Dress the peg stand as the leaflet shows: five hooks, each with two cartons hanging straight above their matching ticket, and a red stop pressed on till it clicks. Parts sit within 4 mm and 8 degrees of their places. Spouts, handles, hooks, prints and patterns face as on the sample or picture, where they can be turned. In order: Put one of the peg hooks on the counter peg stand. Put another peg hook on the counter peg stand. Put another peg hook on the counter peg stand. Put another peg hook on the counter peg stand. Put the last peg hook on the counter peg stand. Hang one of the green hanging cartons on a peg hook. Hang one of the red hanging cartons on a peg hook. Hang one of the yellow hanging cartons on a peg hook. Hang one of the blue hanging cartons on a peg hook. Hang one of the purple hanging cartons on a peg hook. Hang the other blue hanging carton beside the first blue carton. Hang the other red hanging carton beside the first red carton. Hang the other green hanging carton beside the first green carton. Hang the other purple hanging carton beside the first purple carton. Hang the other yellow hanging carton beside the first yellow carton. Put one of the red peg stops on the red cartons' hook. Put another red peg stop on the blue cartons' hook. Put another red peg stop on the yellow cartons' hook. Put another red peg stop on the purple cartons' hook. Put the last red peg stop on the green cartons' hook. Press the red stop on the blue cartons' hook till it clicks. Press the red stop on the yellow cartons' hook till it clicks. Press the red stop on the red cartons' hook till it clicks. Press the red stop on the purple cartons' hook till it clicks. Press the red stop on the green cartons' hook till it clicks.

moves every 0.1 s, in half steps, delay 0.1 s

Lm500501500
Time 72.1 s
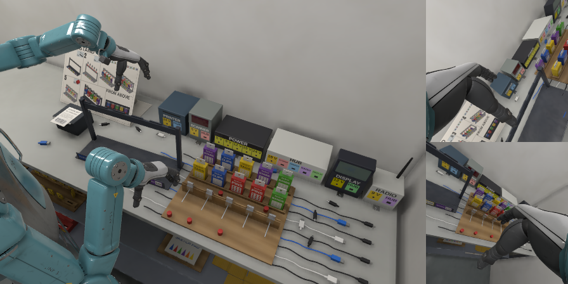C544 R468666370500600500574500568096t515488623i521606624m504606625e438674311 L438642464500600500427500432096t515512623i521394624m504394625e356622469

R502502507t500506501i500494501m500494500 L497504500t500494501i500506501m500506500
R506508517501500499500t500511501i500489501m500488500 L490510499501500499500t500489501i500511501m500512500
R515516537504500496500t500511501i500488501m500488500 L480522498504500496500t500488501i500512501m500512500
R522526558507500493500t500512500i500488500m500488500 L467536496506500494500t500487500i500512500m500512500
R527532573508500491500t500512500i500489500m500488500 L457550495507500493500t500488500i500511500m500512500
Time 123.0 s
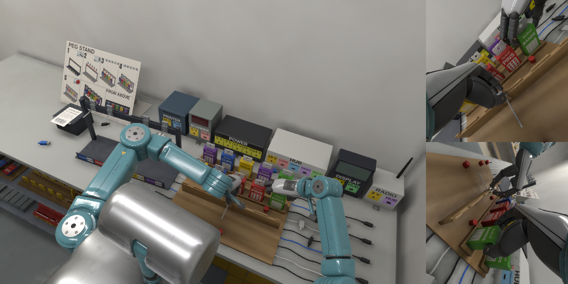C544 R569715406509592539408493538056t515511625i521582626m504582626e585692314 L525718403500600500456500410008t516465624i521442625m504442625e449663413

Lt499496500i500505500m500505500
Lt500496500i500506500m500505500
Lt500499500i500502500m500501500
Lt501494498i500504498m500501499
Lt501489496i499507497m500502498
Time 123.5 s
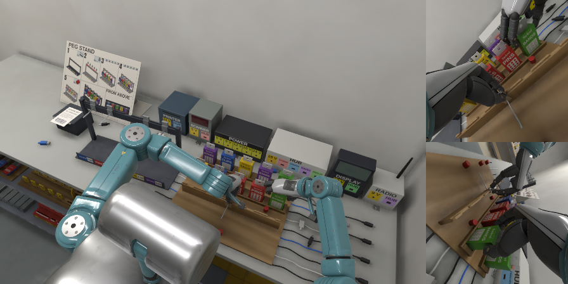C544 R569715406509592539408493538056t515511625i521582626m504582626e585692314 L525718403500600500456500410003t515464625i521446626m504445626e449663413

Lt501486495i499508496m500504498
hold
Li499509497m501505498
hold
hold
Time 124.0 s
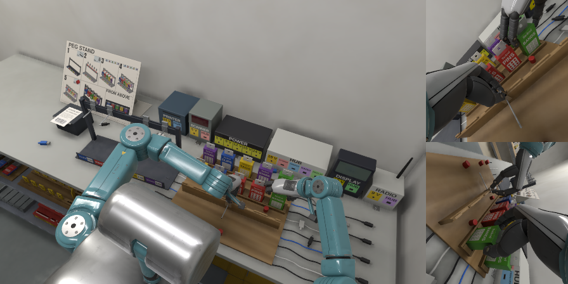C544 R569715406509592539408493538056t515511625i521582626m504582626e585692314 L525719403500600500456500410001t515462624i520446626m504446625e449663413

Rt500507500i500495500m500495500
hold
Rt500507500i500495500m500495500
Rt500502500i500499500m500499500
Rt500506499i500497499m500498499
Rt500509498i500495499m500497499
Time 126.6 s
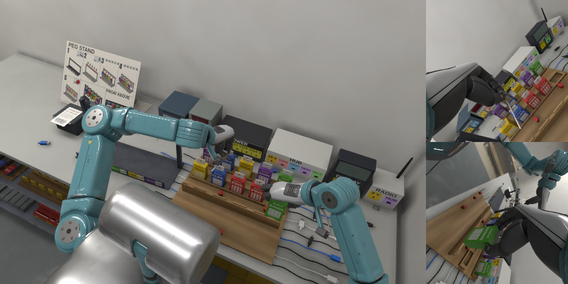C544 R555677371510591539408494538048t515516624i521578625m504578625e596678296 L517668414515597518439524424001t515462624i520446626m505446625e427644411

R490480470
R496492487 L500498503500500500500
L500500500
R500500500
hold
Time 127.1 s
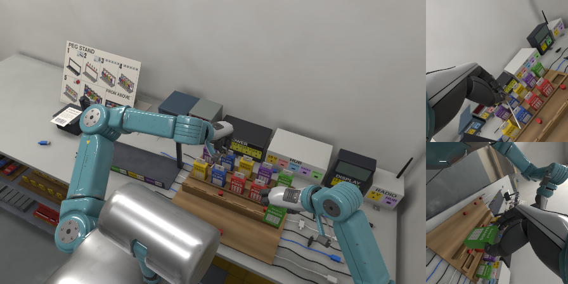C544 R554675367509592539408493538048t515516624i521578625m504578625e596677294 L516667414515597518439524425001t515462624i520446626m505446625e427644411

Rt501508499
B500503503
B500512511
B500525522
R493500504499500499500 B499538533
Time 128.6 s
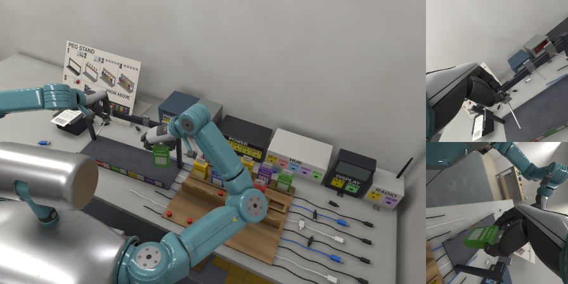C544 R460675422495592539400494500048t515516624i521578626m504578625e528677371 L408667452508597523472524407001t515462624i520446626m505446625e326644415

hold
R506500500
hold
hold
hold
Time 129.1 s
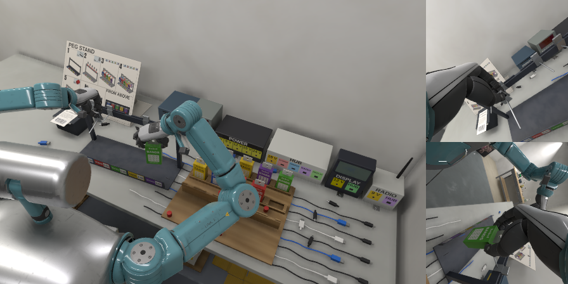C544 R458675423494592539400494499048t515516624i521578626m504578625e526677372 L406667452507597523473524407001t515462624i520446626m505446625e324644415

hold
hold
L510500504503502500500
L521500512506502497500
L543498522510506496500
L560498533515508495500
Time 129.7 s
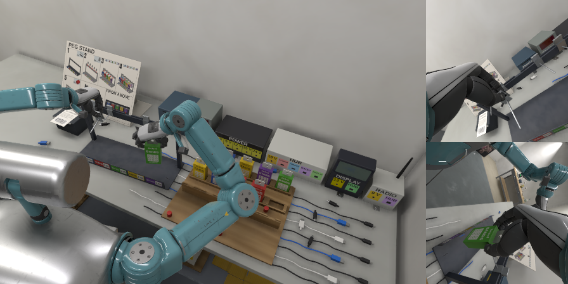C544 R458675423494592539400494499048t515516624i521578626m504578625e526677372 L409667454509596525472527408001t515462624i520446626m505446625e327644416

L569500538518508495500
L569504538518508493500
L553510532514508494500i500510496
L536516523510506496500
L517516514
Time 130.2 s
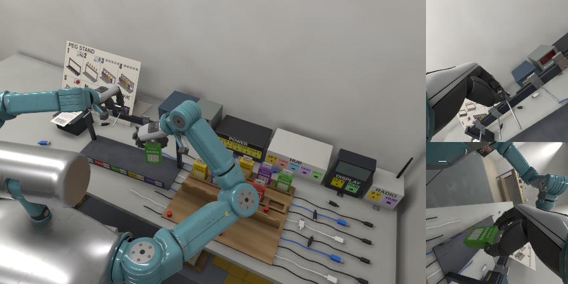C544 R458675423494592539400494499048t515516624i521578626m504578625e526677372 L425668463515592537467540415001t515462624i521446626m505446625e337648420

L507512507e500500500
Le497494497
hold
hold
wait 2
L500502500
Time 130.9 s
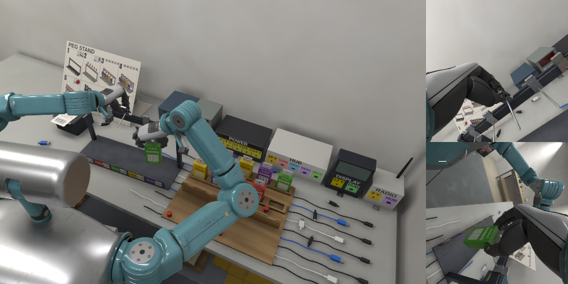C544 R458675423494592539400494499048t515516624i521578626m504578625e526677372 L427670465516591538467542415001t515462624i521447626m505446625e338648420

L500506500
L500508500501498501500
L500510500503496500500
L501510499
L501508501499498499500
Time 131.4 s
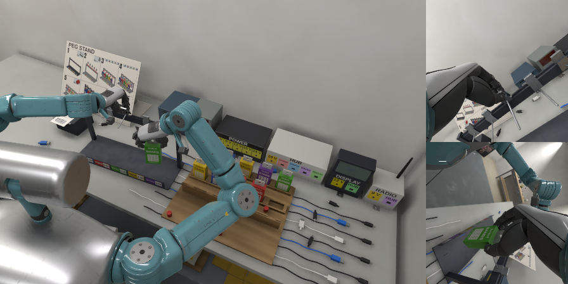C544 R458675423494592539400494499048t515516624i521578626m504578625e526677372 L427672465515590540468543415001t515462624i521447626m505446625e338648421

L501504504497498500500
L503502508492500503500
L503500511485500507500
L504498513479500507500
L506498514475500509500
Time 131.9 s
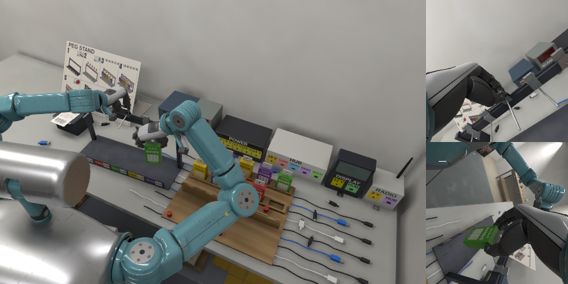C544 R458675423494592539400494499048t515516624i521578626m504578625e526677372 L427673467512595530467532411001t515462624i521447626m505446625e341648421

L506500514473500510500
L504502513475500509500t502488496i499508497
L504506510479500507500
L502508507486500506500
L501510504490500504500
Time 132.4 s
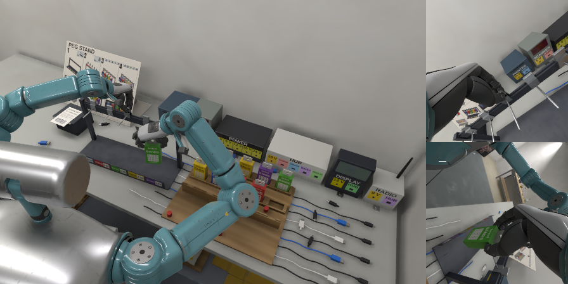C544 R458675423494592539400494499048t515516624i521578626m504578625e526677372 L428674469504599510466511407001t515462624i521446626m505446625e349647421

L501510501
L501510501497500500500
L499510501
L499510501499500501500
L500510500499500501500
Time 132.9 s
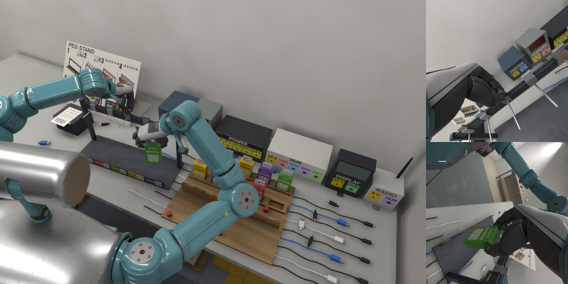C544 R458675423494592539400494499048t515516624i521578626m504578625e526677372 L428677469503600506466507406001t515462624i521446626m505446625e350649422

L501510501497500500500
hold
L500502500499500501500
hold
hold
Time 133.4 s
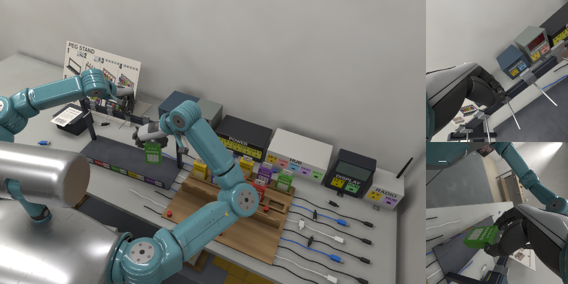C544 R458675423494592539400494499048t515516624i521578626m504578625e526677372 L428678469502600505465505406001t515462624i521446626m505446625e351649422

Lt502491497i500507497m500503498
Lt501497499i500502499m500501499
Lt500501500i500499500m500499500
L500502500t500501500m500499500
Lt500502500i500498500m500498500
Lt500502500i500498500m500497500
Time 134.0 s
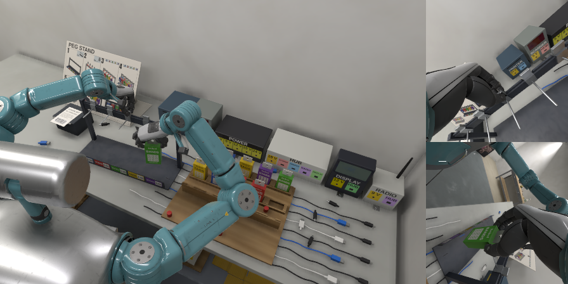C544 R458675423494592539400494499048t515516624i521578626m504578625e526677372 L428678469502600505465505406004t515464624i521445626m504444625e351649422

Lt500506500i500493500m500494500
Li500492500m500493500
Lt500503500i500494500m500495500
Rt499508500i499495499
R499500501 L500498500
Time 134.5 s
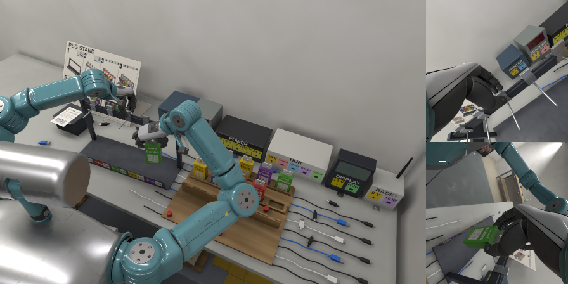C544 R458675423494592539400494499048t515516624i521578625m504578625e526677372 L428678469502600505465505406017t515470624i521437626m504437625e351649422

R487504504500504500500 L500494500
R471508513500508500500 L500486500
R444516526500512497500 L497468500500502500500
R420524537500518497500 L493454499503506500500
R403528543500522497500 L483454500506516503500e484476490
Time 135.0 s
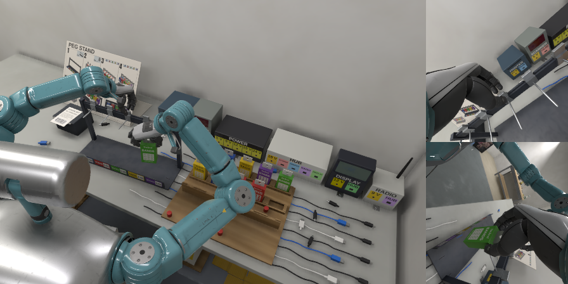C544 R450677427498592539400495506048t514515625i520578625m504578625e519676379 L428674469502600505464505407018t515470624i521436626m504437625e351647421

R399530544501524499500 L475458503507526504500
R396530547503524497500 L469466503509534506500
R400530548501524496500 L465472502511538505500
R417528548500520497500 L463474501511538505500
R443526548501516499500 L463474501510538507500
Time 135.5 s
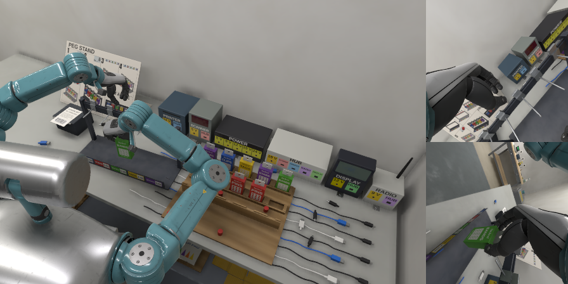C544 R424685439509592538404499527048t514515625i520578625m504578625e500674392 L420664470500599513440511421018t515470624i521436626m504437625e341646420

R475522546t501509499m500497500 L466476501510538507500
R499518541501504501500 L466476503511536505500
R506512528 L468476502510534504500
R506506514 L473480502507528504500
R503500506 L483488500504518504500
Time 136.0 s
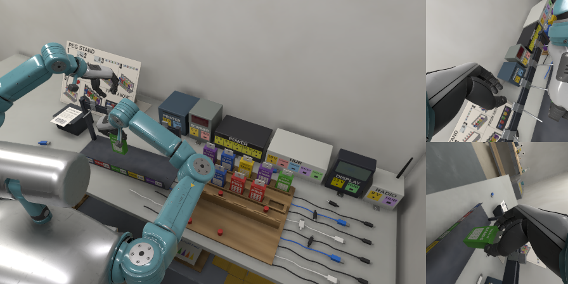C544 R420690449512592538406498533048t515516625i520578625m504578626e495675394 L411657471501597522417514445018t515470624i521436626m504437625e333648419

L492494500501508501500
hold
hold
hold
hold
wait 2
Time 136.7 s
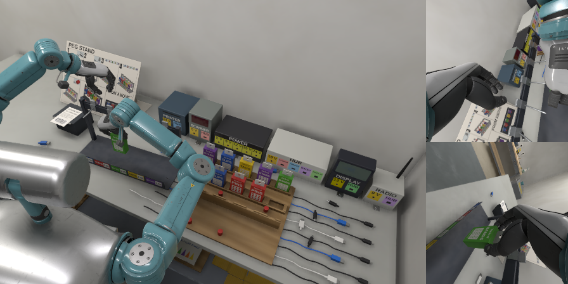C544 R420690450512592538406498533048t515516625i520578625m504578626e495675394 L410656471502597524414513450018t515470624i521436626m504437625e333648419

L501500499
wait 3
R500500500501500499500
R500500503503500497500
R502498507503500497500
R503498508504500499500
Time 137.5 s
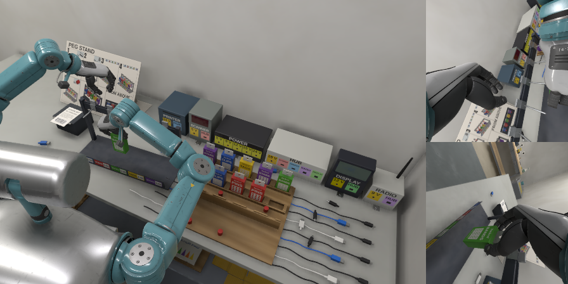C544 R421690450513591539406499533048t515516625i520578625m504578626e495675395 L410656471502597524414513450018t515470624i521436626m504437625e333648419

R504500510
R506500514501500499500
R506500520
R507500524
R510500530
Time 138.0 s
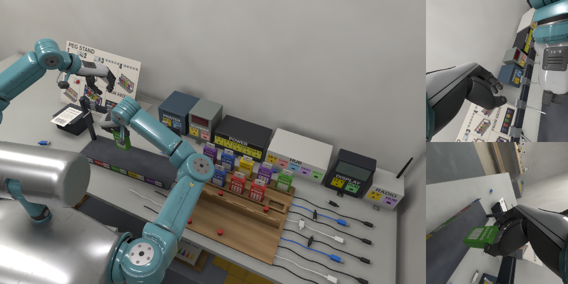C544 R422690454514590540406500533048t515516625i520578625m504578626e494674395 L410656471502597524414513450018t515470624i521436626m504437625e333648419

R512498531
R512498531
R510498530
R507500521
R504502513e500494500
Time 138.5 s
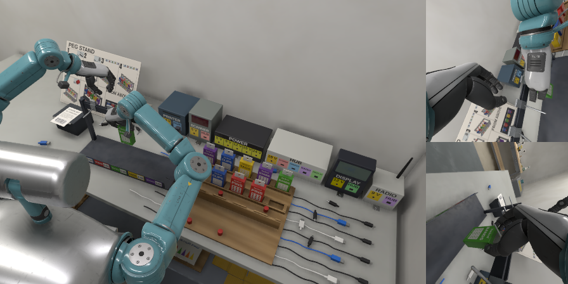C544 R425690462514590540406500533048t515516625i520578625m504578626e492674396 L410656471502597524414513450018t515470624i521436626m504437625e333648419

hold
R501502501
hold
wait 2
Rt500504500i500498500m500499500
Rt500499500i500499500m500499500
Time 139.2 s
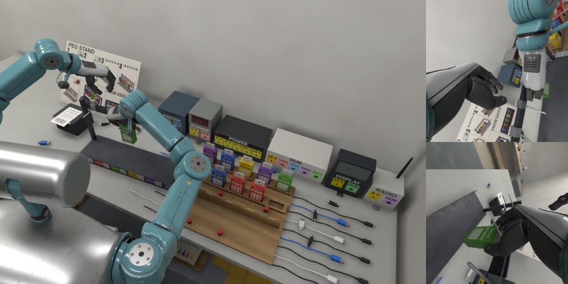C544 R425690463514590541406500533048t515515625i520578625m504578626e492673395 L410656471502597524414513450018t515470624i521436626m504437625e333648419

Ri500501500m500501500
Rt500499500i500502500m500502500
Rt500499500i500503500m500503500
Rt500497500i500503500m500503500
hold
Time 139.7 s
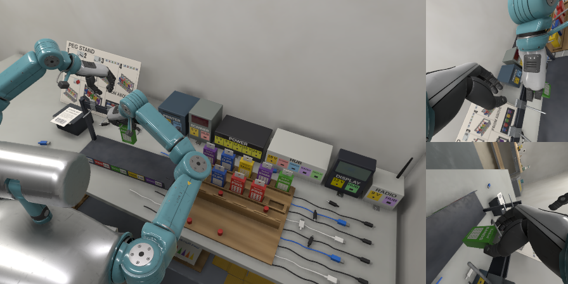C544 R425690463514590541406499533053t515513625i521581625m504581626e492673395 L410656471502597524414513450018t515470624i521436626m504437625e333648419

Ri500501500
R499498499
R497496494
R493488485t501500500
R491480475
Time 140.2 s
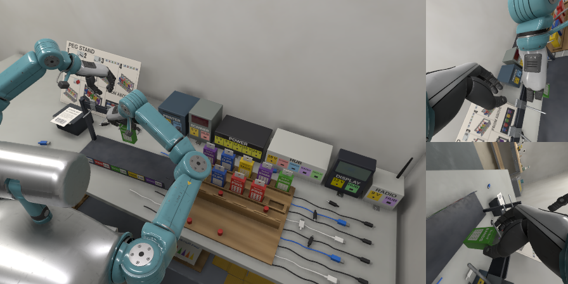C544 R425689461514590541406500533056t515511625i521582625m504582626e492673395 L410656471502597524414513450018t515470624i521436626m504437625e333648419

R489470462 L500500500
R486464451
R496462443500498500500
R517466439
R548478438499496501500
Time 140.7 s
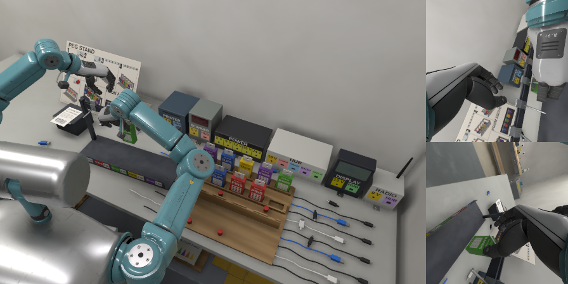C544 R424680448513590541405499532056t515511625i521582625m504582626e497669394 L410656471502597524414514450018t515470624i521436626m504437625e333648419

R577490441497494503500
R597496443497492503500
R602498443497492503500e588516441
R600500446497492503500
R594500449499492501500 L500500500
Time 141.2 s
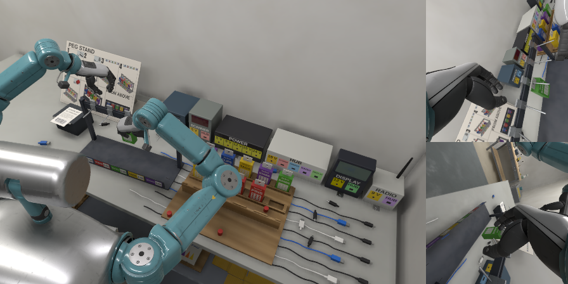C544 R447678433508591541403497526056t515511625i521582625m504582626e518673380 L410656471502597524414514450018t515470624i521436626m504437625e333648419

R576502459497494500500
R549502472497496500500
R524500487
R510500496
R503500500
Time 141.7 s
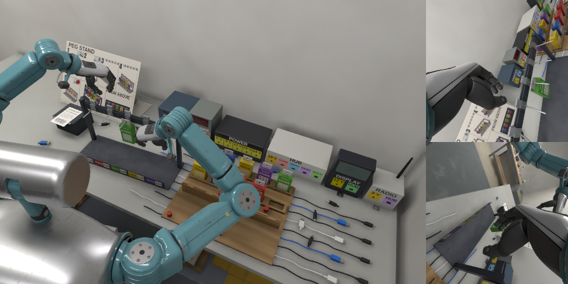C544 R459678426506591541403497523056t515511625i521582625m504582626e527676371 L410656471502597524414514450018t515470624i521436626m504437625e333648419

hold
hold
B499496497
B497486488
B493472476
B489459464
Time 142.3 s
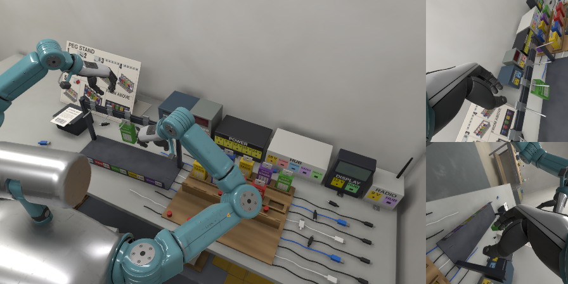C544 R464678423508591540403497525056t515511625i521582625m504582626e534676364 L416656469503597523413514452018t515470624i521436626m504437625e342648419

B487450456
B485445451
B485444451
B486449455
B489457462
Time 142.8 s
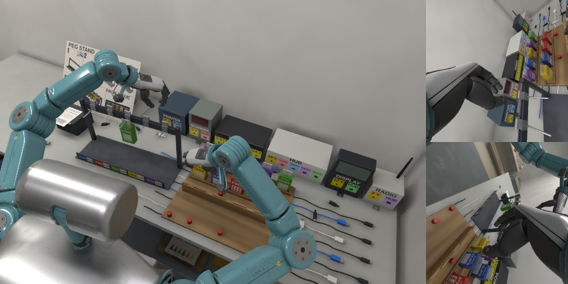C544 R509679396514591538409497541056t515511625i521582625m504582626e567676325 L470656449506597523406513468018t515470624i521436626m504437625e388648413

B492469471
B496482484
hold
hold
hold
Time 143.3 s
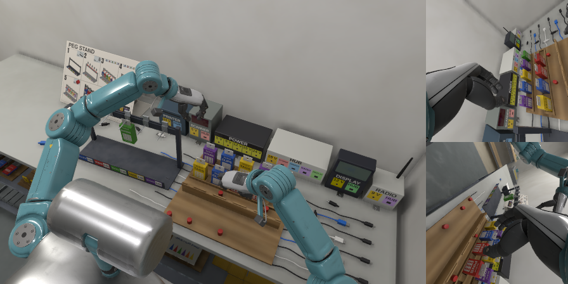C544 R525679382517591537412497548056t515511625i521582625m504582626e576676312 L490656438508597522404513475018t515470624i521436626m504437625e402648409

hold
hold
hold
hold
L510508496501504501500t500505500i500496500m500496500
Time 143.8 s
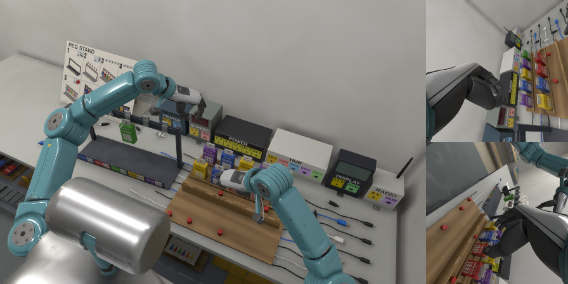C544 R525678383517591537412497548056t515511625i521582625m504582626e575676312 L489656439508597522404514475018t515470624i521436626m504437625e401648410

L522520488503510500500t500510500i500490500m500490500
L541538478507520501500t500515500i500485500m500485500
L555552469509528503500t500515500i500485500m500485500
L567562462510532501500
L571566461511534503500
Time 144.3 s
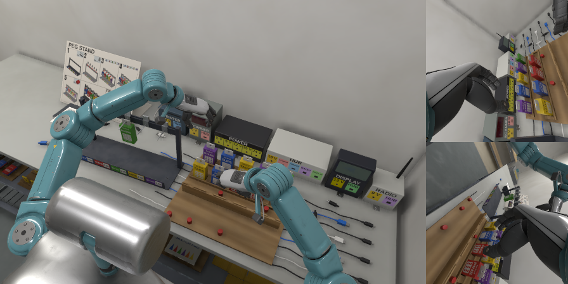C544 R525678383517591537412497548056t515511625i521582625m504582626e575676312 L499665434510596526401513491050t515485625i521420626m504420625e408653411

L574568461511536503500
L574568461511536503500e549528498
L571568461511536503500
L571566461510536501500
L567568465510532501500
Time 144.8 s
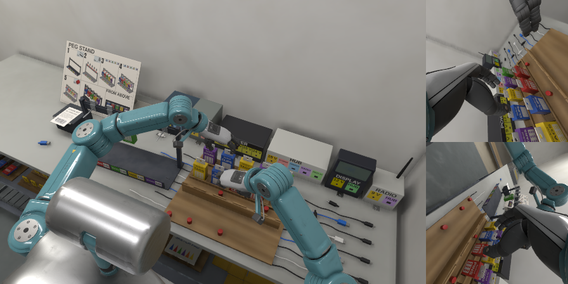C544 R525678383517591537412497548056t515511625i521582625m504582626e575676312 L519683423517593531404510525055t515488624i521418626m504418625e422662410

L559566471509528503500
L539560480507520501500
L522556491503510500500
L508550500
L504546501
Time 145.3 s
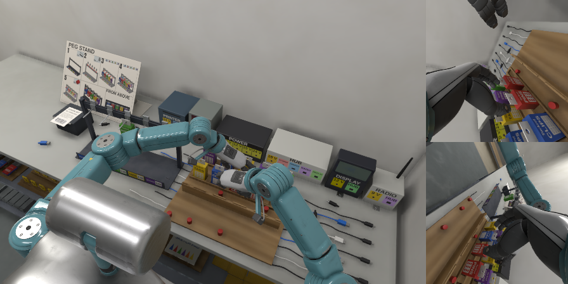C544 R525678383517591537412497548056t515511625i521582625m504582626e575676312 L530699418522592533410506543055t515488624i521418626m504418625e430671408

L501534501
L500520503
L499508501
hold
L500500500
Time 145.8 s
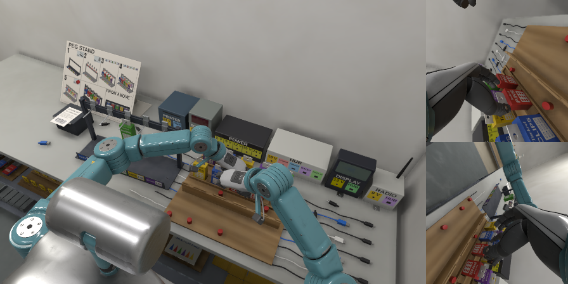C544 R525678383517591537412497548056t515511625i521582625m504582626e575676312 L531705418522592533410507543055t515488624i521418626m504418625e429674409

hold
hold
L501504501
L503510503e500498500
L504518504
L506522508
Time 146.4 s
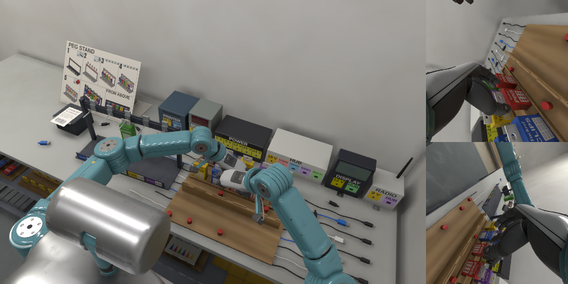C544 R525679383517591537412497548056t515511625i521582625m504582626e575676312 L531707419522592533410507543055t515488624i521418626m504418625e430674408

L506526508
L506526508
L506524508
L504520507
L504512504
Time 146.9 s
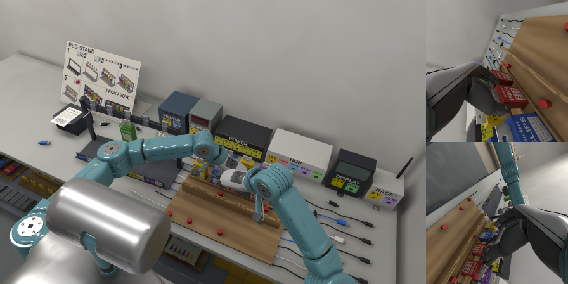C544 R525678383517591537412497548056t515511625i521582625m504582626e576676312 L533714421522592533410507543055t515488624i521418626m504418625e431678408

L503508503
hold
hold
Lt500496500i500502500m500503500
Lt500494500i500504500m500505500
Lt500494500i500504500
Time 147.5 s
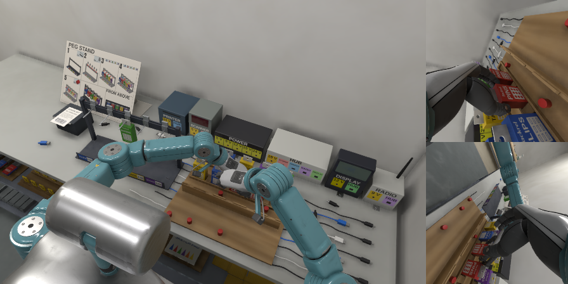C544 R525678383517591537412497548056t515511625i521582625m504582626e575676312 L533715421522592533410507543053t515487624i521418626m504419625e432678407

Lt500500499i500505500m500505500
L500500500t500499500i500501500m500501500
Lt500495500i500503500
Lt501490499i500504499m500501499
hold
Lt500491499i500505499m500504499
hold
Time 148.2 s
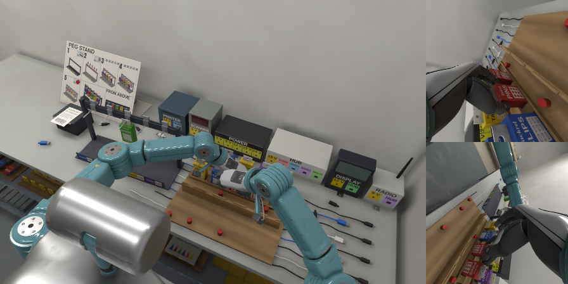C544 R525678383517591537412497548056t515511625i521582625m504582626e576676312 L533715421522592533410507543047t515484624i521422625m504421625e432678407

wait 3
L499500501
hold
L499500501
hold
hold
L500494500
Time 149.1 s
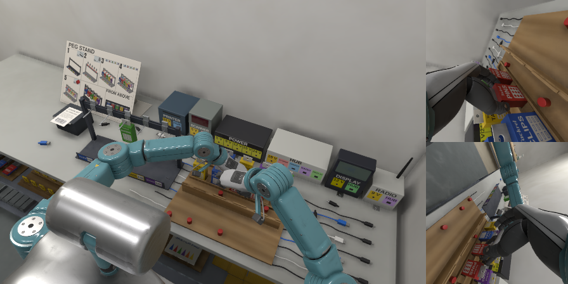C544 R525678383517591537412497548056t515511625i521582625m504582626e576676312 L533715421522592533410507543047t515484624i521422625m504422625e431679408

L500486500
L500470500
L499456499
L491438492
L480428483
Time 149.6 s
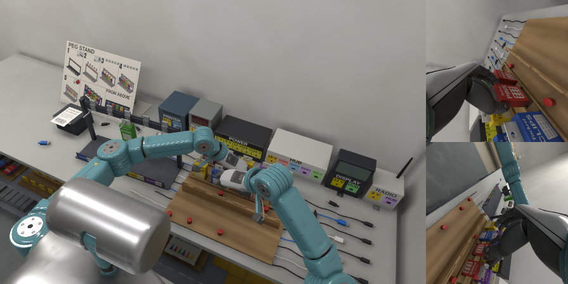C544 R525679383517591537412497548056t515511625i521582625m504582626e576676312 L532706421522592532410507543047t515484624i521422625m504422625e431674408

L457430470e458458515
L437438456e437460519
L419446455500502500500e423466520
L407454463e415478518
L399458478
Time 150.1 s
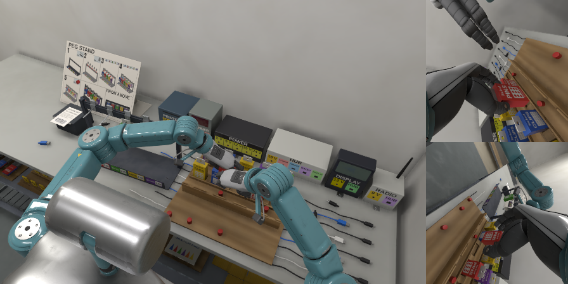C544 R525678383517591537412497548056t515511625i521582625m504582626e575676312 L515689411523591533410507543047t515484624i521422625m504422625e414665412

L395462488
L391462492
L390462493
R497502503 L391462495e405490489
R495504511 L397464495e408490483
